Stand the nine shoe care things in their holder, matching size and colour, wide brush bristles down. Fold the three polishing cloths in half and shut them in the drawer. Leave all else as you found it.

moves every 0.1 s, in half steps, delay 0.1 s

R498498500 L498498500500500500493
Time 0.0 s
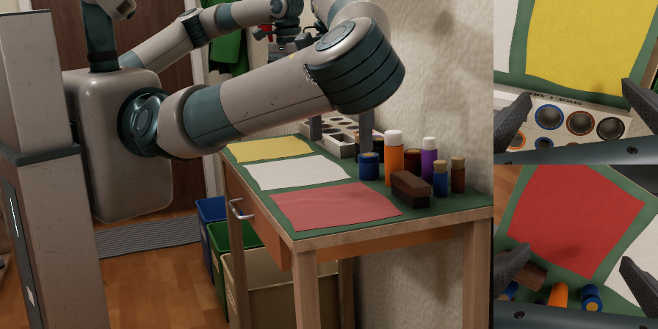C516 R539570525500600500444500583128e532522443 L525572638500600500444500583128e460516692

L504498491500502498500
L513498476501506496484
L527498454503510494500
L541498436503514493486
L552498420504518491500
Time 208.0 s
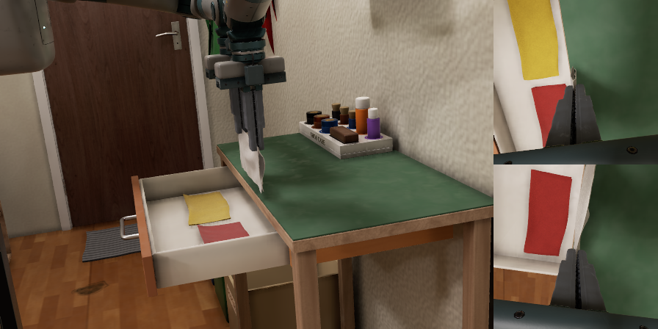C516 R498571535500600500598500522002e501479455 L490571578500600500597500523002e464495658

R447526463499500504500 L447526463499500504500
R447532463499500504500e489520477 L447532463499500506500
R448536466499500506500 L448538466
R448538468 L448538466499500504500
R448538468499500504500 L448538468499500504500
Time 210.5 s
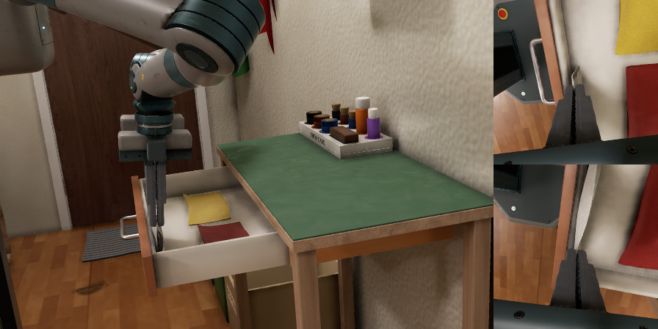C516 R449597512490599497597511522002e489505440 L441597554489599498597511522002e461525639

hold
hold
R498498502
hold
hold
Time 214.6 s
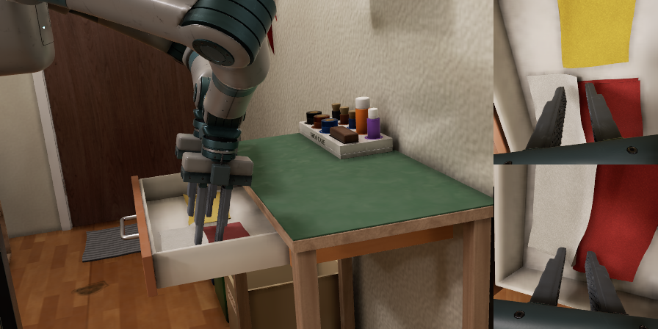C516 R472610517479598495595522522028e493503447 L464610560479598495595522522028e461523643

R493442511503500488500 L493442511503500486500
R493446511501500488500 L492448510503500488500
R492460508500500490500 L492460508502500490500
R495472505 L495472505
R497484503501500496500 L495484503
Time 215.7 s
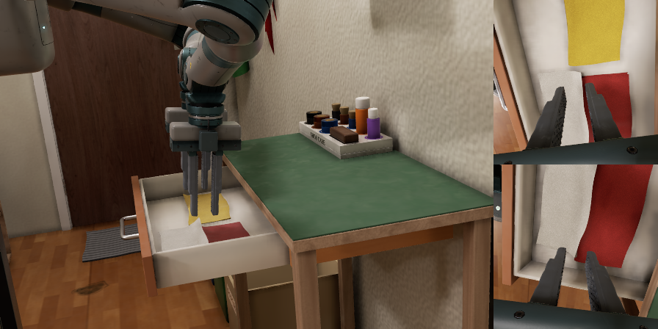C516 R471596520488599497597512522028e494497446 L463597562488599497597513522028e463516647

R489514493501500496489 L490516498501500494487
R484526488502500492500e493516494 L487528495502500490500
R481534483503500488487 L483538494503500488488
R480540479503500486500 L481546492504500484500
R478542479505500487500 L483548492504500484500
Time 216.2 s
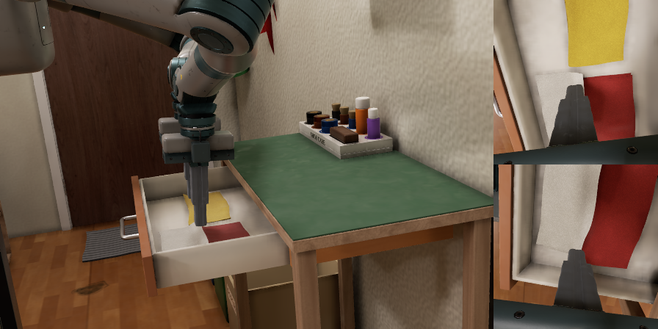C516 R469602517493600498597507522000e493500444 L461602561494600499597506522000e462519645

R483542484505498489500 L487546495503500488500e491526484
R488540489 L494542499
R495532497 L500532500
R498522502 L502524502
R498512502
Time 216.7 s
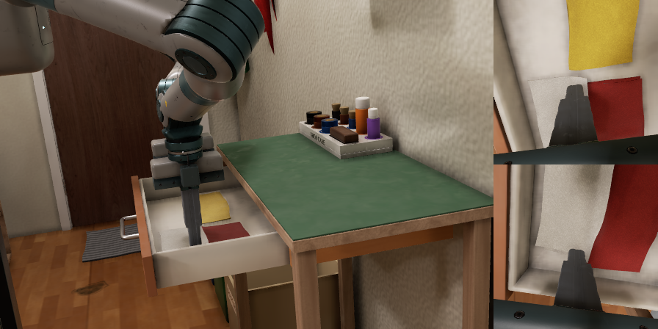C516 R466611514499600500597501523000e489507441 L460612560500600500597500522000e460525642

L500504502
hold
hold
hold
R502498502 L500500502
R505500503498502498500 L502502502
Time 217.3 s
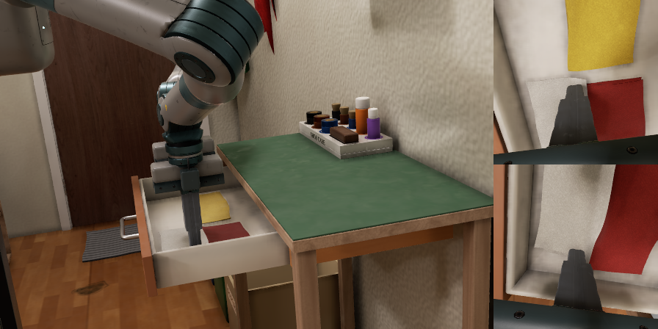C516 R466612514499600500597501523000e488508441 L460613560500600500597500522000e459526642

R509502504 L505504503
R509504504 L505504503
R509506504 L505504503
R509506504 L505504503
R509506504 L505506503
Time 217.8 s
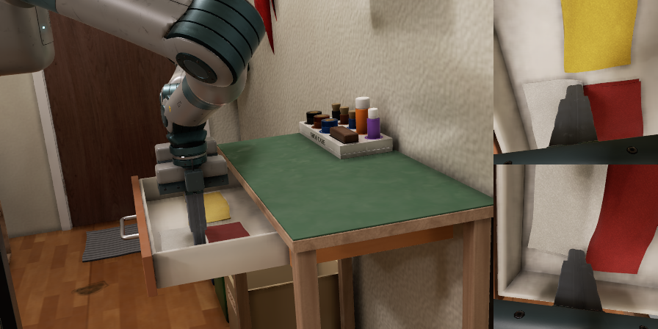C516 R469613515500600500598500522000e489509442 L461614560500600500597500522000e459526642

R509508504 L505506503
R507508504 L505506503
R507508504 L505506503
R507508504 L506506501
R507508504 L506506501
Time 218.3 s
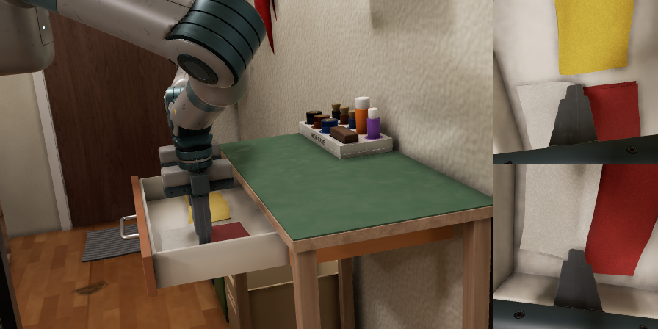C516 R471615515500600500598500522000e489509443 L463616561500600500597500522000e459526642

R508508502 L506506501
R506508501 L505506503
R506508501 L503508503
R503506503 L502506502
hold
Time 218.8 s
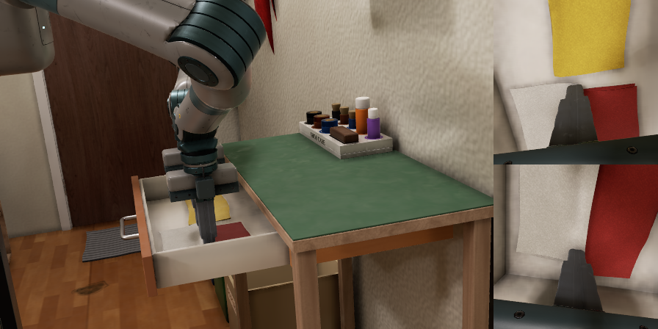C516 R473617516500600500598500522000e489510444 L464618561500600500597500522000e459527642

R498500502
hold
hold
R498486500e507488506 L498488500
R498474502 L498474502
R497456503 L498458502
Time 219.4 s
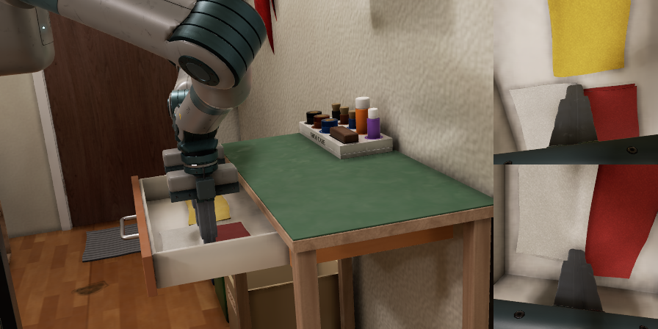C516 R473617516500600500598500522000e489510444 L465617561500600500597500522000e459527642

R497446503500500500513 L497446505500500500513
R494436509 L494436509
R491434512500500500519 L491432512500500500508
R491436514 L491436514
R491444514498500500503e516470512 L489446514500500500503
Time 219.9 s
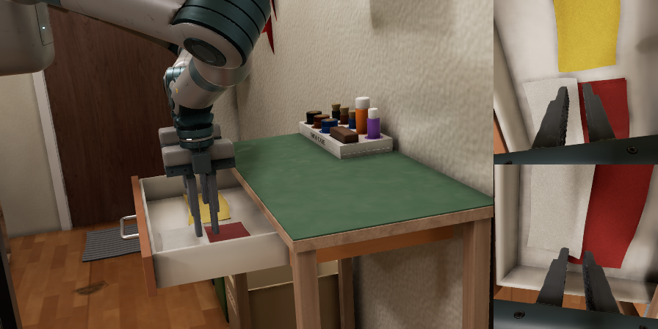C516 R472604517500600500598500522021e491503443 L464604563501600500597499522021e461521645

R492458510e514476511 L492458510
R492470506e510482508 L494470507
R495484505500500500500 L497484505
hold
hold
